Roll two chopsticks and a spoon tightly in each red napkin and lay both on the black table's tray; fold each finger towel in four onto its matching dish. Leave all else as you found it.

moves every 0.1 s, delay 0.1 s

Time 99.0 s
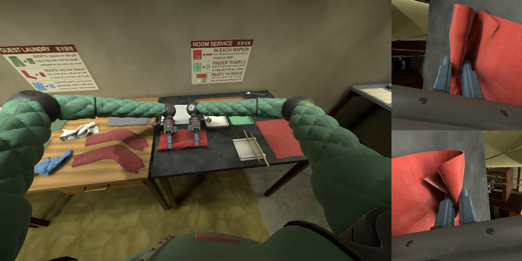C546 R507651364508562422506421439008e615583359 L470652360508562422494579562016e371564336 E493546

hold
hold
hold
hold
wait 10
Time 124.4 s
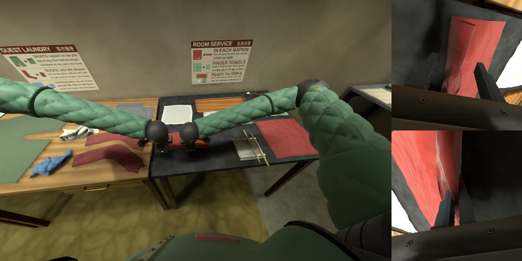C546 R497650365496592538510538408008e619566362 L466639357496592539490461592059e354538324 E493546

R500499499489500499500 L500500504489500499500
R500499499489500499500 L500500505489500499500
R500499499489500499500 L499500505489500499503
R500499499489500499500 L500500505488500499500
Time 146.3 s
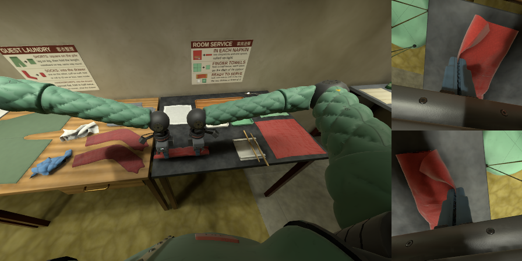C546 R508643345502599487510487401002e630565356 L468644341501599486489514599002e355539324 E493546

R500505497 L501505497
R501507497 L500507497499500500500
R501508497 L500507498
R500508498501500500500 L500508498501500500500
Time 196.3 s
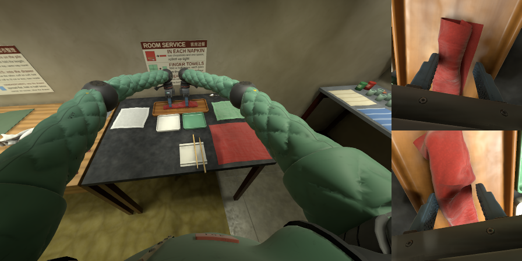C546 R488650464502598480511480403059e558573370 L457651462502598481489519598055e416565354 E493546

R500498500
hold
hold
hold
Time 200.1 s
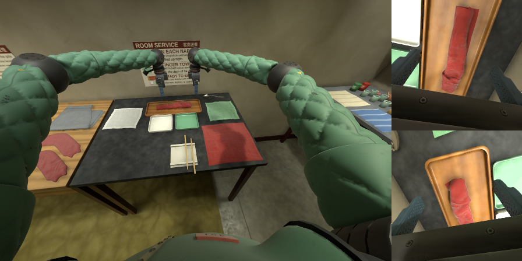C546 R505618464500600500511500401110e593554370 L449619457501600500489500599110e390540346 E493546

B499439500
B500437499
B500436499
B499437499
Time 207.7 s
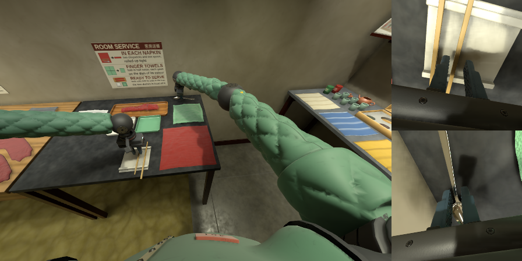C546 R477652494500594534499534406015e547575371 L429649350500600500401500489024e330545291 E493546

R503503499 L501507498e499505498
R502502499 L502505499e499505498
R502502499e465505491 L502505499
R502504498 L502506499
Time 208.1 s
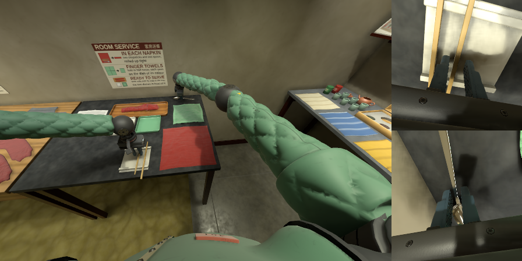C546 R477653495500594534499534406015e545576370 L429651350500600500401500489024e331546292 E493546

L502503500
hold
R503499497
L501499499
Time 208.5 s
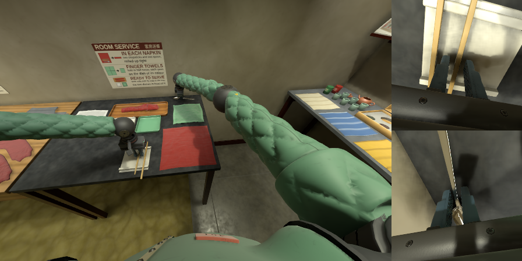C546 R477655496500594534499534406015e543576370 L429653350500600500401500489024e331547293 E493546

R502498496
R502498496501500500496 L501500499500500500496
R502499496
hold
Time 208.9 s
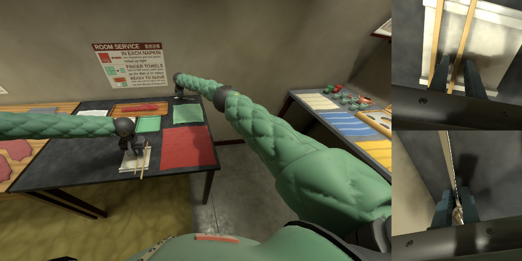C546 R477655496500594534499534406015e543576370 L429653350500600500401500489024e331547293 E493546

R502499496500500500497
L501500500500500500496
R502499496500500500497
L501500499500500500496
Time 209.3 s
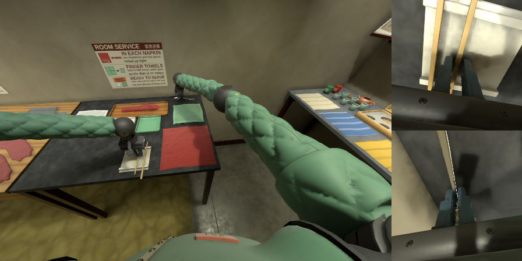C546 R477655496501594534499534406006e543576370 L429653350500600500401500489016e331547293 E493546

hold
R502499496500500500506 L501499499500500501497
hold
L501499499500500500497
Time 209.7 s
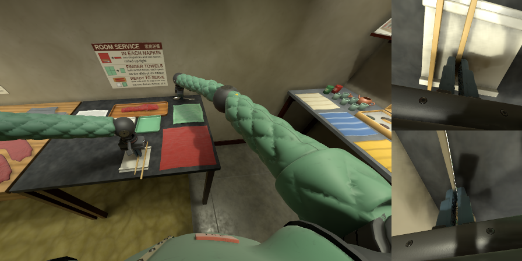C546 R477655496501594534499534406005e543576370 L429653350500600500401500489007e331547293 E493546

L501500499
hold
hold
R502498496 L502498500
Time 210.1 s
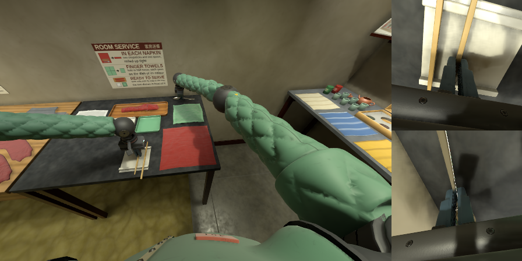C546 R477655496501594534499534406006e542577370 L429654350500600500401500489006e331547293 E493546

R502494496 L502495500
R502488494 L501490499
R502482488501499500500 L501484499500501500500
R503479482 L502480499500502500500
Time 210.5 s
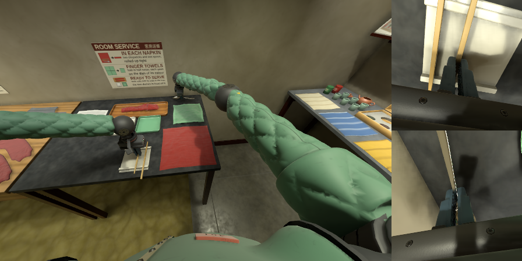C546 R477653494501594534499534406006e545575370 L429651350500600500401500489006e331546292 E493546

R504479474 L503482500500506501500
R503482467499499501500e527488504 L502486500500511501500
R503485462499498500500 L501489501500513500500
R503486460 L501490500500514500500
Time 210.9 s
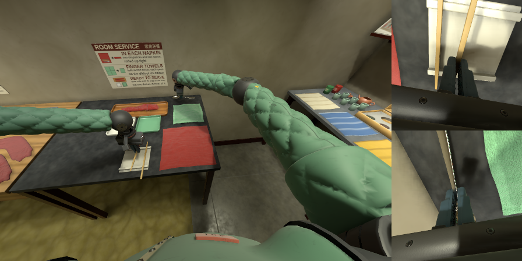C546 R478645484500594535500535406006e563569373 L429644350499600500400499500006e330543291 E493546

R503491459499499500500 L502490500500514500500
R504495460500499501500 L503491501500514500500e498494497
R503499459500498501500 L502492502500513500500
R504499458 L502494502500513501500
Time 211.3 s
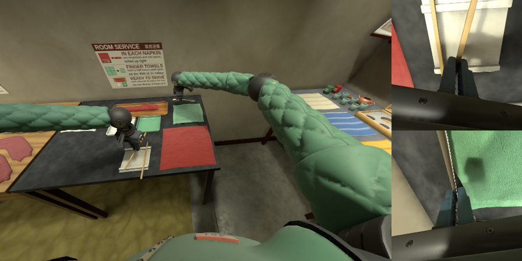C546 R479642468499594535502535406006e579565374 L429641351500600500402500519006e330541291 E493546

R503500458499499500500e512497499 L502497501500513501500
R504500459499499500500 L502498500500514500500
R503500459 L502498500500514500500
R503499459499499500500 L502497500500513500500
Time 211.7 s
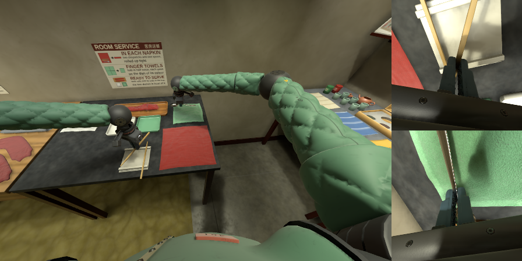C546 R480642451499594535504535406006e590562373 L430639352500600500407500538006e330539292 E493546

R504499460500499500500 L502498501500513500500e500498499
R504499459500499500500 L502499501500513500500
R504499459500499500500e505498499 L502498501500513500500
R503500459499498500500e504500499 L502499500500513500500
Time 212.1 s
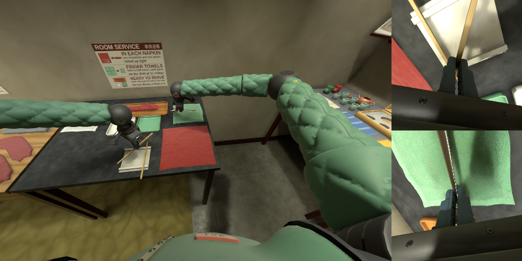C546 R481642435498594535505535406006e598562371 L430639352500600500416500554006e331538292 E493546

R503500460e501500500 L502498500500514500500
R504501459e503503499 L502499500500514500500
R503500460500499500500e500500500 L503499501500513501500
R504499459 L503499501500513501500
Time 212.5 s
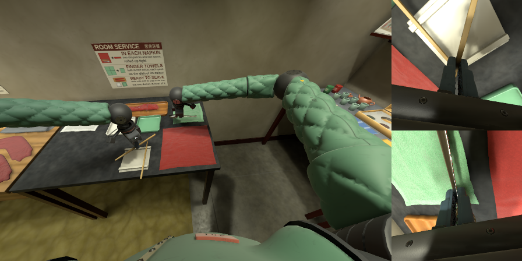C546 R482642418498594535507535406006e604561370 L430638353500600500428500570006e331538293 E493546

R504500460500499500500 L502499500500514500500
R504500459499499500500 L502498501500514500500
R503501458499498500500 L502498501500513500500
R504502459e495502501 L502499501500513500500
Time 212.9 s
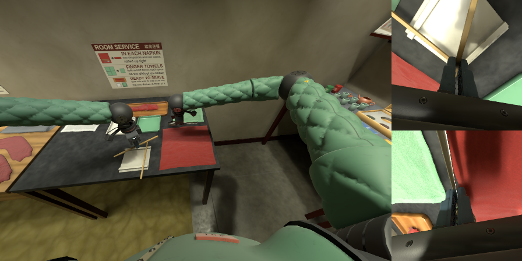C546 R483642402497594535508535407006e608561369 L431638354500600500443500582006e332537294 E493546

R504503460500499500500 L502499501500513500500
R504504460 L502499501500514500500
R504506461500499500500 L502499501500513500500
R504507460 L502498501500513500500e499499498
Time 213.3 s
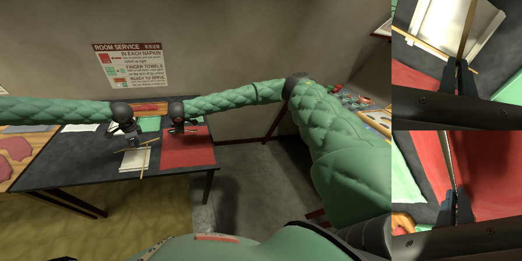C546 R484644386497594535509535407006e610562368 L431638354500600500460500592006e332537295 E493546

R504508460500499500500 L502498500500513500500
R505510461 L502498501500514500500
R504510466e489508503 L502499501500512500500
R504511472500499500500 L502499501500510501500
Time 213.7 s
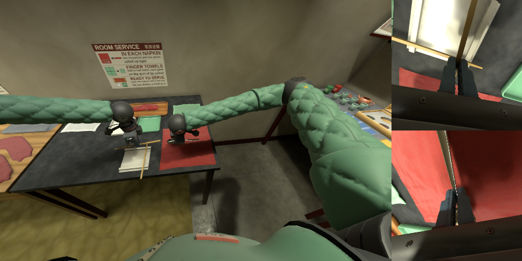C546 R485648370496594535511535407006e610566368 L431637355500600500478500598006e333536295 E493546

R502511481 L502499500501508501500
R502511491 L502498500501506500500
R501508496
hold
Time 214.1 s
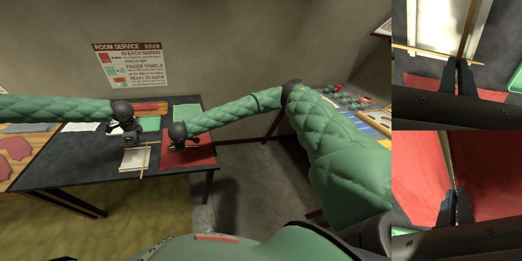C546 R486652363496594535511535407006e609569368 L432636355500600500488500599006e333536296 E493546

hold
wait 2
R502500500
hold
R502501500
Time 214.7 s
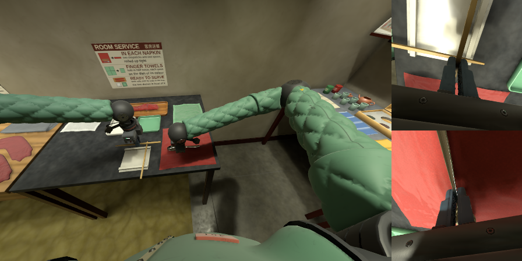C546 R486652363496594535511535407006e609569368 L432636355500600500488500599006e333536295 E493546

hold
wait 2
R501500499
R501502499
R500504499499501500500
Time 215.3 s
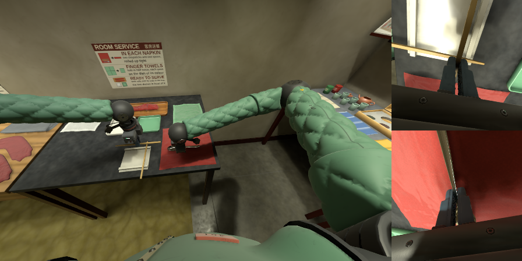C546 R486653364496594535511535407006e609570367 L432636355500600500488500599006e333536295 E493546

R499504499
R500503499
R501501500
hold
